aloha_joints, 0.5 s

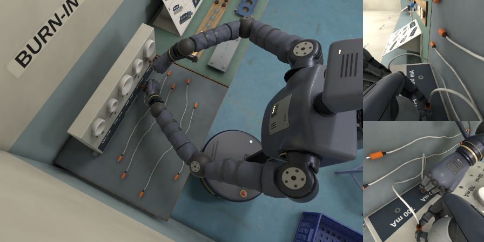R joints 52 44 -59 96 41 -56 -58, 659 -236 145, 72 -42 -55, 18 88 -44, 0, tips 15 36 124, 16 57 126, 6 45 64, -10 42 57, -22 42 52. L joints 53 1 -67 49 93 -19 -107, 681 -137 56, 76 -25 -60, 20 97 -15, 0, tips 15 -36 124, 16 -57 126, 7 -45 64, -10 -43 57, -21 -41 52. Torso joints 733. Base. Camera 429 367 1105, 2 -34 -94, -97 -24 6
[0.917, 0.017, -1.176, 0.853, 1.624, -0.332, -1.872, 0.00, 0.015, -0.036, 0.124, 0.016, -0.057, 0.126, 0.007, -0.045, 0.064, -0.010, -0.043, 0.057, -0.021, -0.041, 0.052, 0.913, 0.769, -1.026, 1.673, 0.718, -0.974, -1.006, 0.00, 0.015, 0.036, 0.124, 0.016, 0.057, 0.126, 0.006, 0.045, 0.064, -0.010, 0.042, 0.057, -0.022, 0.042, 0.052, 0.733, 0.000, 0.000, 0.000]

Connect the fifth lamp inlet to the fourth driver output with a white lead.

[0.966, -0.003, -1.240, 0.813, 1.548, -0.336, -1.775, 0.00, 0.018, -0.061, 0.114, 0.021, -0.031, 0.114, 0.007, -0.045, 0.064, -0.010, -0.043, 0.057, -0.021, -0.042, 0.051, 0.943, 0.737, -1.049, 1.637, 0.698, -1.021, -1.029, 0.00, 0.018, 0.060, 0.114, 0.020, 0.033, 0.115, 0.006, 0.045, 0.063, -0.011, 0.043, 0.056, -0.022, 0.041, 0.052, 0.733, 0.000, 0.000, 0.000]
